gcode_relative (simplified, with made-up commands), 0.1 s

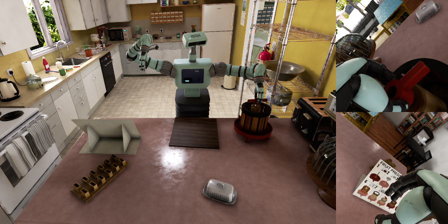R 354 -346 458, 0 0 -100, 95 -30 0, 34, tips 13 16 104, 20 62 105, 5 63 105. L 502 411 271, 0 -1 -100, -99 -11 0, 29, tips 14 -19 104, 20 -60 105, 6 -61 105. Base. Camera 1707 -44 879, -86 -10 -50, -8 100 -5

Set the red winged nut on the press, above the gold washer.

T1 G91 G1 X0.0 Y-0.3 Z-0.1 A0.0 B0.0 C0.0 S34.0
T2 G91 G1 X0.0 Y0.0 Z0.0 A0.0 B0.0 C0.0 S16.0
T2 M100 (thumb) 0.0 13.6 3.0
T2 M100 (index) 1.1 -7.0 1.5
T2 M100 (middle) 0.0 -7.0 2.0
